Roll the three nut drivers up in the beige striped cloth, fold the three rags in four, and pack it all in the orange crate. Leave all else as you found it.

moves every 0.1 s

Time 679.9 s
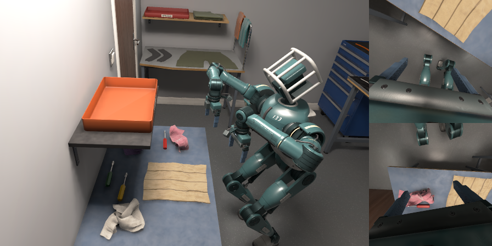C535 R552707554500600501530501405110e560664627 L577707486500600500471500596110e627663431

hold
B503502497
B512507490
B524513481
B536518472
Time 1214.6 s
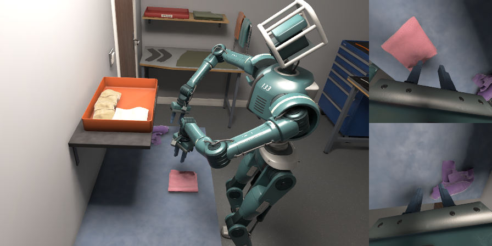C535 R503732581474596491410473467041e564636625 L510732503486599500436491576040e543664432

B504476500
B504473500
B504470500
B504468500
B505466500
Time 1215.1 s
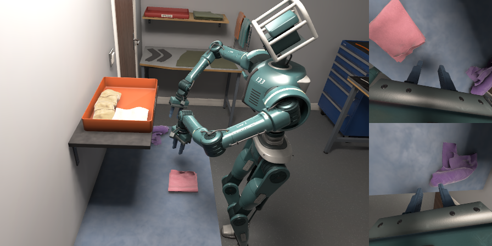C535 R501732597474596491410473467041e561636641 L507732519486599500435491576040e541664448

B505465500
L500500500 B506463500
B506462500
B505463500
B505464500
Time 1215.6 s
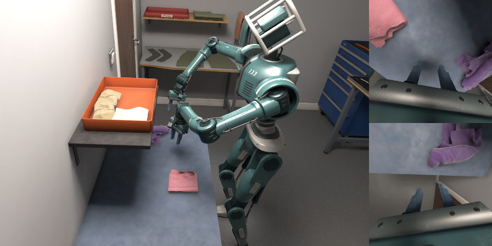C535 R497732618474596491410473467041e558636661 L504732540486599500436491576040e537664468

B505465500
B505466500
B505468500
B504471500
B504474499
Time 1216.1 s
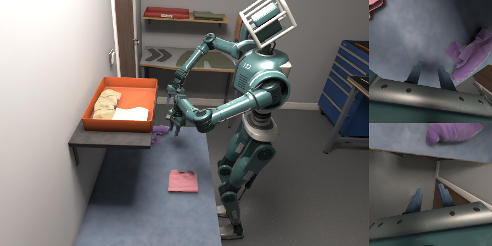C535 R494732636474596491410473467041e555636679 L501732558486599500436491576040e534664487

B503476499
B503480500
B502484501
B502488500
B501492500
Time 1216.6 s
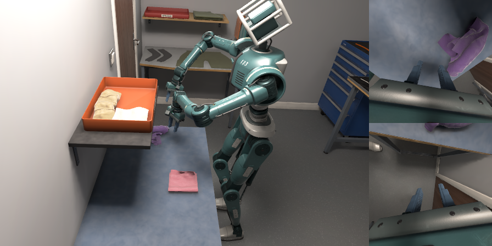C535 R493732645474596491410473467041e554636690 L500732567486599500436491576040e533664497

B501496500
hold
hold
hold
hold
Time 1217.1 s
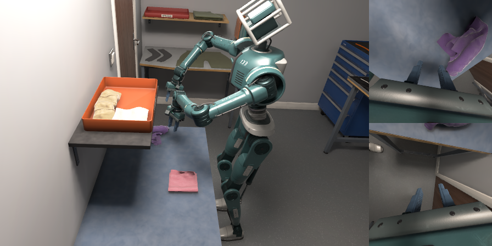C535 R493732646474596491410473467041e553636691 L500732568486599500436491576040e532664498

R505498496494502498500e507504505 L495503499501494500500
R510496493488503496500e516509511 L491506498501487499497
R512495492486504495500e515507510 L490507498501485499500
R512494492486504496500 L490507498501485500500
R512494491486504496500 L490508498502485500500
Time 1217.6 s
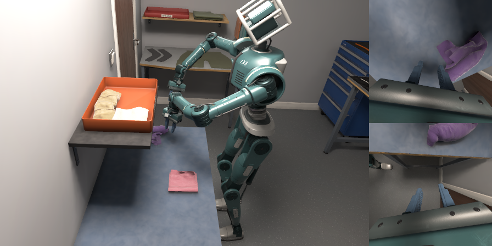C535 R498730642480594471406473479041e560638695 L495735567488599499419491558037e533666500

R512495492487504495500 L490508498502485499500
R511494492487504495500 L490508498501485499500
R511494492486504496500 L490508498501485499497
R512494492486504496500 L491508498502485500500
R511494492486503495500 L492509498502485500500
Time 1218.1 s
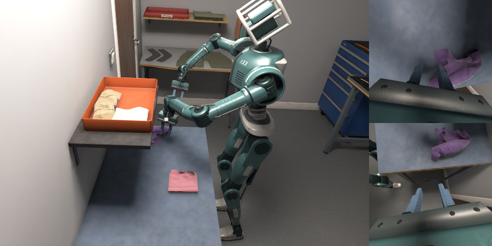C535 R505726637484585449403478493041e567640699 L489740566490599499406491532034e534668504

R511493492486503495500 L492510498501485499500
R511493492487504495500 L491509499501485499500
R511493492487504496500 L492509499502485500500
R511494492486504496500 L493510499502485500500
R511494493486504495500 L493511498501486499497
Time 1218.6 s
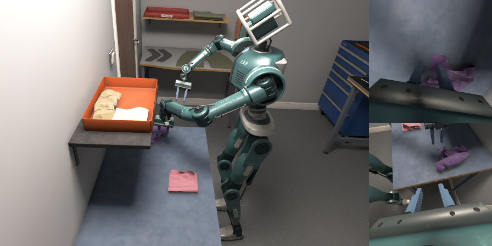C535 R511722633487570430401486505041e573643701 L485745565492600499400492503033e534671508

R511493493486504495500 L493511499501486499500
R511492493486504496500 L494511500501488500500
R511492492486504495500 L495511499501492500500
R511493493487503495500 L495512499501496500500
R510494494488503496500 L496511499
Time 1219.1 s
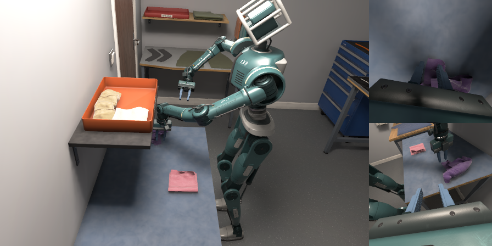C535 R517718629486551415401498515041e578645702 L482752564494600499401494486031e535673514

R506496496492502498500 L498507500
R502498498497501499500
hold
hold
L500505500
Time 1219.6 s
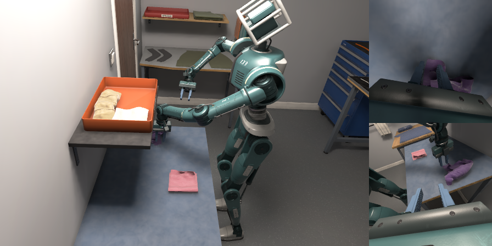C535 R518717628486547413401500516041e579646703 L481753565493600499401493487031e536674515

L499510500
L499512500
L499511500
L500507499
L500502500
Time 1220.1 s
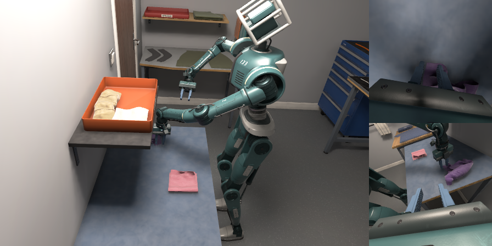C535 R518717628486547413401500516041e579646703 L481758564494600499401494487031e537675518

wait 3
L500501500
L500502500
L500502500
L500502500
hold
hold
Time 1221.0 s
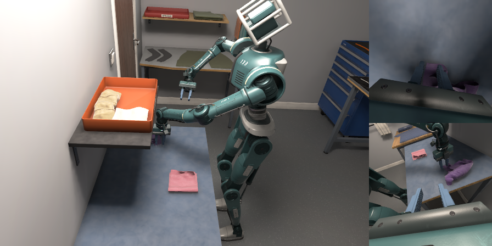C535 R518717628486547413401500516041e579646703 L481759564494600500401494487031e537675519

hold
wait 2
L499502500499500501495
hold
L497501500500500502496
L496501499
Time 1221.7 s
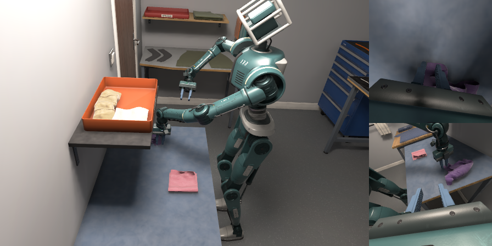C535 R518717628486547413401500516041e579646703 L481759565493600499401493487024e537676519

L496501499500500502493
L496502499
L497501499499500502497
L496501499
L497501499500500502492
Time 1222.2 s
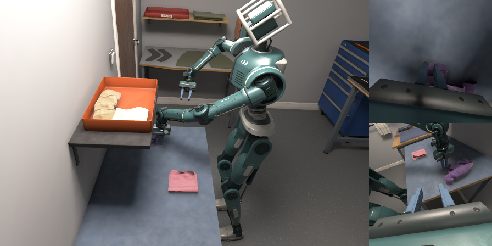C535 R518717628486547413401500516041e579646703 L480759564491600498401491487015e537675519

L498502500500499501492
hold
L500502500500500500500
hold
hold
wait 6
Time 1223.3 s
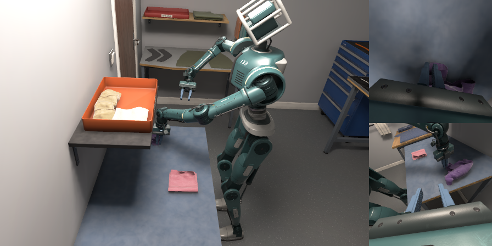C535 R518717628486547413401500516041e579646703 L479759564489599498401489487008e537675519

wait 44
L500500500
hold
hold
hold
L500500500
hold
hold
hold
hold
L500500500
hold
hold
hold
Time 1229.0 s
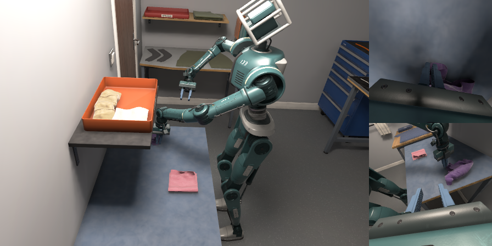C535 R518717628486547413401500516041e579646703 L479758564490599498401489487006e537675519

hold
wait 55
L502496499500499502500
L504490498501499504500
R500500500 L505487496501499505495
L505486496501498504500
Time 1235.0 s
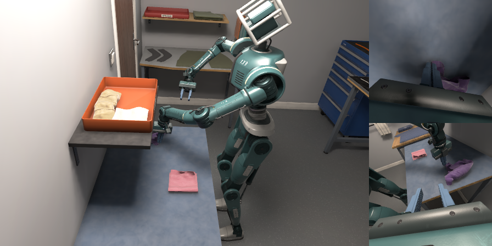C535 R518717628486547413401500516041e579646703 L481754563484599499403484485002e536675511

L505486496501498504500
L506486496501499504500
L507487495500499504500
L507489494500498504500
L505493497
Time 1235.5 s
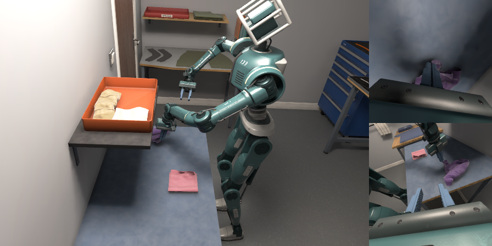C535 R518717628486547413401500516041e579646703 L484747560476597500405476482002e537673501

hold
L499500500500500500500
hold
hold
L510492499501495500500
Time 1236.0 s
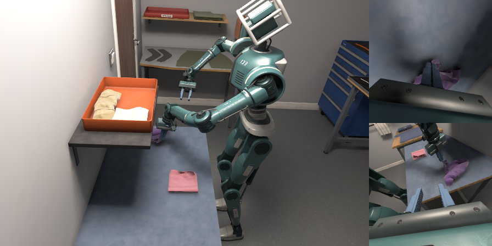C535 R518717628486547413401500516041e579646703 L485746560476597500405477481002e537673500

L521483497502490501500
L524479497502489501500
L522479497502489500500
L520479498501488500500
L520478498501488500500
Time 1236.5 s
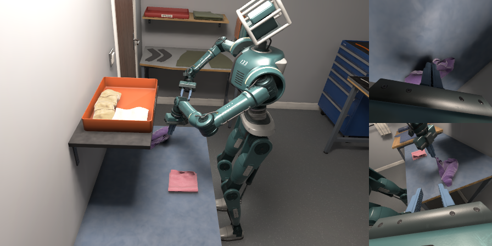C535 R518717628486547413401500516041e579646703 L497734559475597497412476460002e539672491

L519476499502489500500
L517475499502489499500
L516474499501489498500
L515474499500488498500
L514473500500488498500
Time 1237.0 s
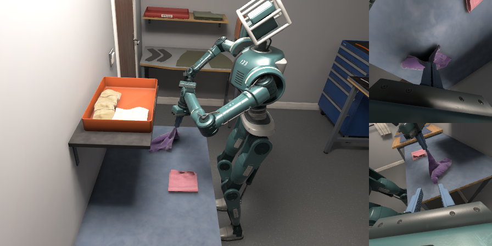C535 R518717628486547413401500516041e579646703 L506720558478597494422479441001e539670488

L513473500500489498500
L512472500500489498500
L511471500500489498500e490482502
L509471500500489498500e486471501
L509471500500488497500e486468501
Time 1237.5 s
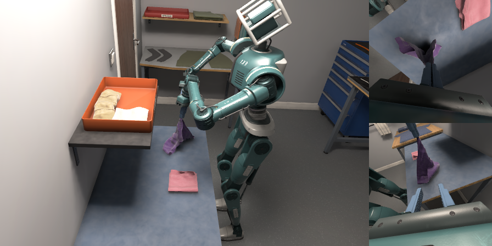C535 R518717628486547413401500516041e579646703 L512704558483598490436481426001e534662489

L508470500500488497500e488467501
L507470500500489498500e490466500
L506470500500489498500e491463502
L505470500501488498500e493462502
L504470501501488498500e495462502
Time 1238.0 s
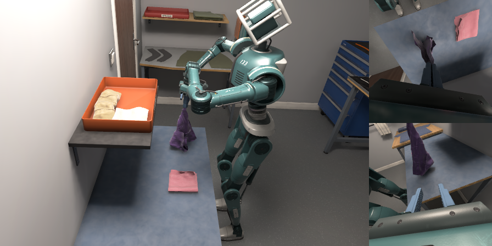C535 R518718628486547413401500516041e579646703 L516687558489599488453484413001e529642490

L504470500500489498500e497462501
L503469500500489498500e500461500
L503469500501489498500e502461502
L503470500500489497500e504464501
L501469501500488498500e504471502
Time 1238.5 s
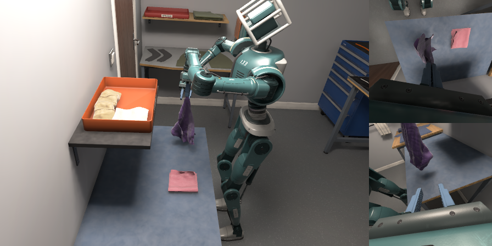C535 R518717628486547413401500516041e579646703 L518670558496599486472486405001e529621491

L501469501500488498500e505473502
L501471500500490498500e506474501
L500483500500494499500
L500495500
hold
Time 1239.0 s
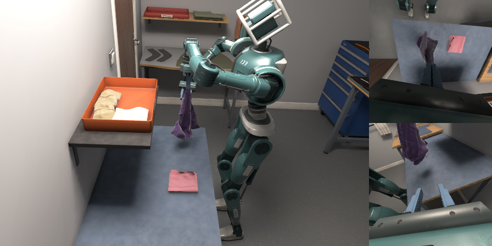C535 R518717628486547413401500516041e579646703 L518660558500599486484486402001e531611492

L500500500
hold
hold
hold
hold
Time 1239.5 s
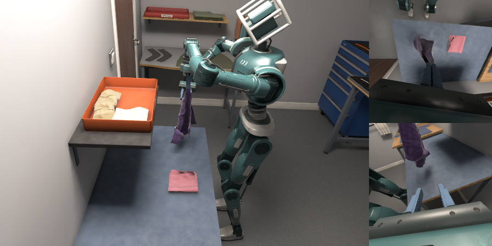C535 R518717628486547413401500516041e579646703 L518660558500599486483486402001e531611492

hold
hold
hold
hold
hold
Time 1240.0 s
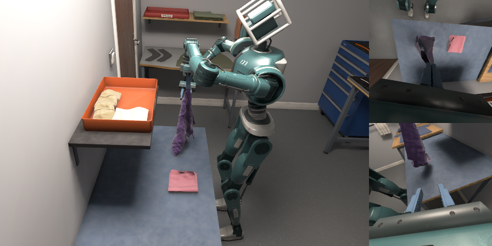C535 R518717628486547413401500516041e579646703 L518660558500599486483486402001e531611492

hold
hold
hold
hold
hold
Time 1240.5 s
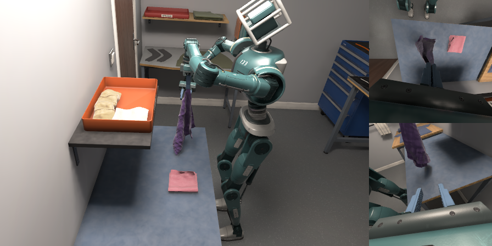C535 R518717628486547413401500516041e579646703 L518660558500599486483486402001e531611492

hold
hold
hold
hold
hold
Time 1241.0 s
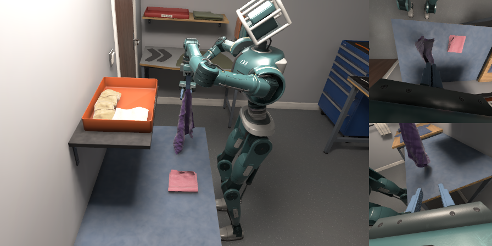C535 R518717628486547413401500516041e579646703 L518660558500599486483486402001e531611492

hold
hold
hold
hold
hold
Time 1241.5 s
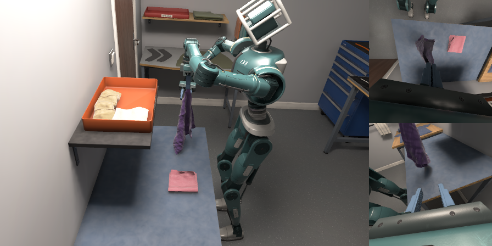C535 R518717628486547413401500516041e579646703 L518660558500599486483486402001e531611492

hold
hold
hold
hold
hold
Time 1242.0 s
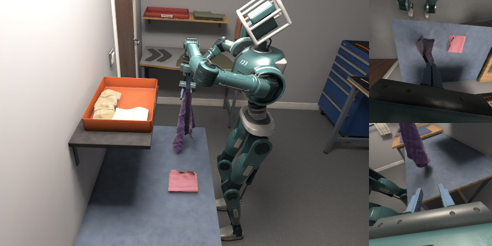C535 R518717628486547413401500516041e579646703 L518660558500599486483486402001e531611492

hold
hold
hold
hold
hold
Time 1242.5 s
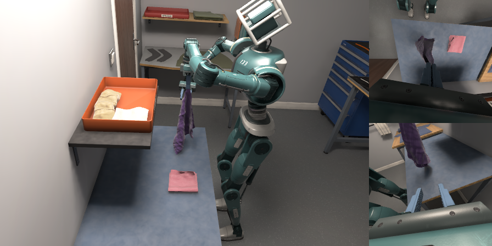C535 R518717628486547413401500516041e579646703 L518660558500599486483486402001e531611492

hold
hold
hold
hold
hold
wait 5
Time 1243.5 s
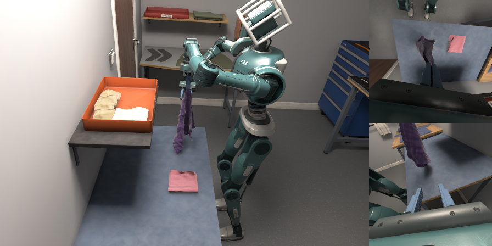C535 R518717628486547413401500516041e579646703 L518660558500599486483486402001e531611492

hold
hold
hold
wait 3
L500500500501494501500
L499499500502488502500
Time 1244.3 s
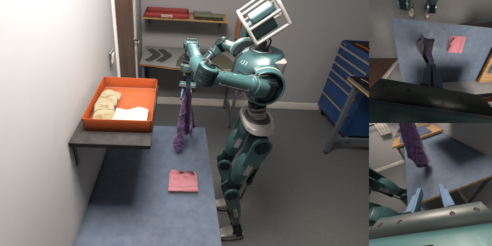C535 R518717628486547413401500516041e579646703 L518660558500599486485486402001e531611491

L499499500501487502500
L499500500501487502500
L499500500502487502500
L499499499502487502500
L499499499501487502500
